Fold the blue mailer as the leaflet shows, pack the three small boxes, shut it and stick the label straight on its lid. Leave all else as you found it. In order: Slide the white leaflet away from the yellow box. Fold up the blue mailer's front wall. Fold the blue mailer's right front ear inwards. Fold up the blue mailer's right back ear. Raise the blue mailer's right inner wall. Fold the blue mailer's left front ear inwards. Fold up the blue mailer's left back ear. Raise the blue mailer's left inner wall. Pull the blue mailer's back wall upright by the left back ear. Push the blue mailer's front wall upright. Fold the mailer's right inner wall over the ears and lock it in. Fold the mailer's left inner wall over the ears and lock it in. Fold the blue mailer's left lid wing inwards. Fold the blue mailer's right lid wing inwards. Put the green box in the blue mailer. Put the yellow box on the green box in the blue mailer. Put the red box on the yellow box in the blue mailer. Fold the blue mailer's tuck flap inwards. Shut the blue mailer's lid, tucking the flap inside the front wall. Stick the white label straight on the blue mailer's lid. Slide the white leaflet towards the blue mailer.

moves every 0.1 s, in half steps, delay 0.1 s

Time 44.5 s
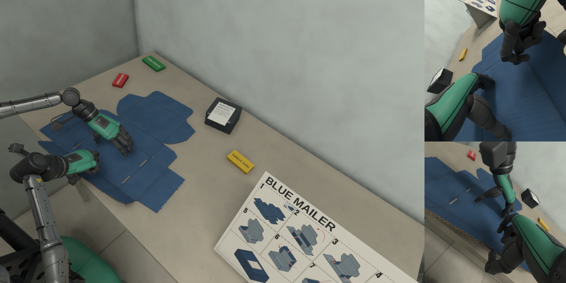C550 R422681358506599510552489585027t516517607i516576607m506544574r490540566l479539560e451647260 L434688390506600505407504536096t514515621i521394624m503392625r487393622l472396602e336639361

R519474530523500486500 Lm502520503
R520478532525500485500
R522482533526500483500
R521486530525500485500t499501499
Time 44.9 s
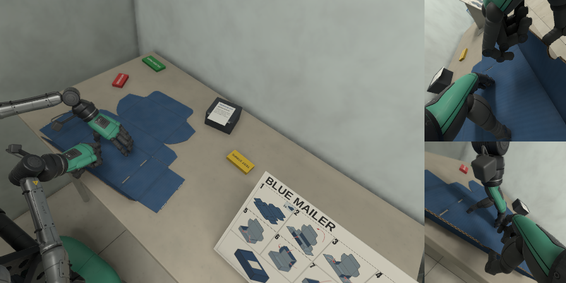C550 R425676364516595526550470581028t516517607i516576607m506544574r490540566l479539560e452646259 L434688390506600506407504536096t514515621i521394624m504393625r487393622l472396602e336639361

R521492530525500485500 Lt495492502
R528496524521500488500 Lt496492502m502521503
R540500514514500491500e526488491
R555502502507500495500
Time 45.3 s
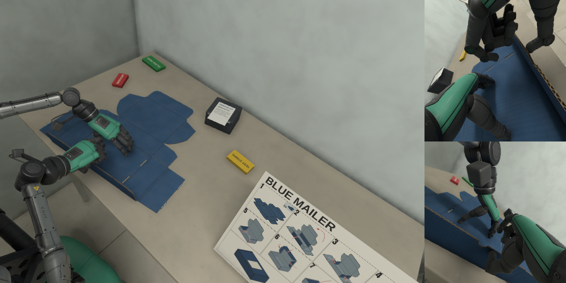C550 R429674367523590538547455576027t516517606i516576607m506544574r490540566l479539560e453646259 L434688390507600506407504536096t514515621i521394624m504393625r487393622l472396602e336639361

R564504494
R569506491 Lt497492501
R569508493
R565512502
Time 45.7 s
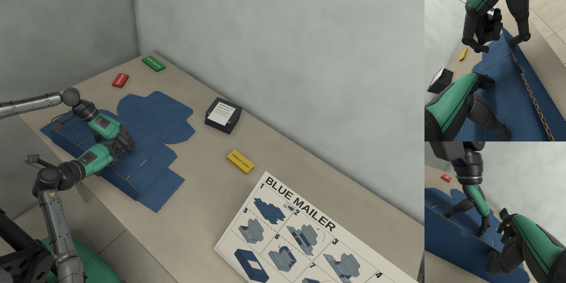C550 R440674365524588540546453575027t516518606i516576607m506544574r490540566l479539560e460642254 L434688390507600506407504536096t514515622i521394624m504393625r487393622l472396602e336639361

R563518512
R553522521
R538524524498500502500t499500500 Lt498493502
R522518521 Lm502522503
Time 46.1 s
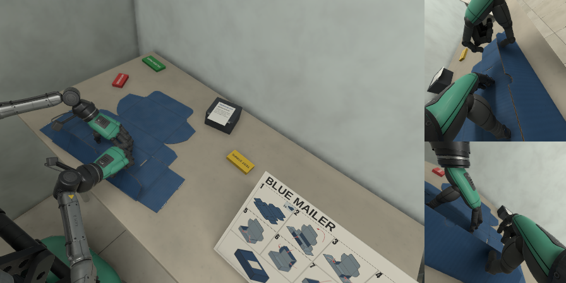C550 R450677367524589540546453575027t516518606i516576607m506544574r490540566l479539560e465639252 L434688390506600506407504536096t514514621i521394624m504393625r487393622l472396602e336639361

Re506496509
R507504507498500500500t499500500
R507504505 Lt499492502
hold
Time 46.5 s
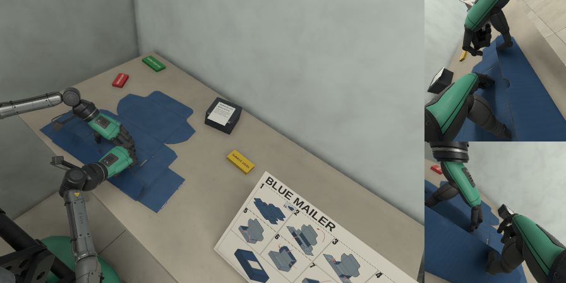C550 R452678368523589539547455576028t516517606i516576607m506544574r490540566l479539560e466638254 L434688390507600506407504536096t514515622i521394624m504394625r487393622l472396602e336639361

hold
R491490484 Lm502521503
R479478461 Lt499493501
R470480443491500504500 Lt499493501
R475490442482500511500 L485544501
